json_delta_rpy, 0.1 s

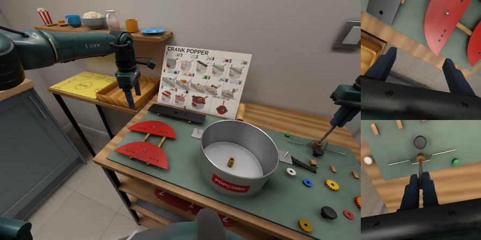R 563 -445 983, -1 0 -100, 21 98 0, 7. L 595 277 985, 0 -1 -100, -100 -9 0, 78. Base. Head 9 41. Camera 113 13 1312, 75 12 -65, 16 -99 0

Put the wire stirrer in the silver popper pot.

{"right": {"position": {"x": 0.1, "y": 0.0, "z": 6.8}, "grip": 0.00}}
